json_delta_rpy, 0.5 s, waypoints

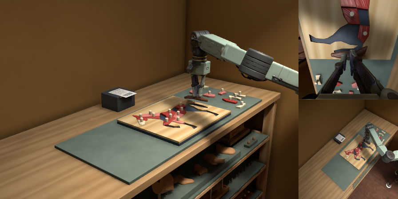R 709 141 92, 0 0 -100, 100 1 0, 9. Base. Camera -118 1448 617, 61 -71 -34, -76 -65 0

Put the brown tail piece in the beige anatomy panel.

{"arm": {"position": {"x": 0.3, "y": 0.9, "z": -4.4}, "rotation": {"roll": 0.0, "pitch": 0.0, "yaw": 1.4}, "grip": 0.00}, "base": {"forward": 0.0, "left": 0.1, "turn_left": 0.0}}
